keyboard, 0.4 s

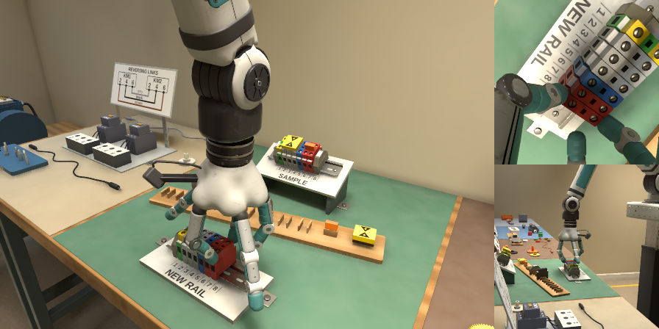R -31 310 395, -5 100 7, 78 0 63, 37, tips 0 -26 147, 108 -35 134, 16 22 147, -15 21 146, -104 -34 136. Camera 1220, 0 41 91, 100 1 0

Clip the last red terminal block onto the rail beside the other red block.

> r2 s1 x15
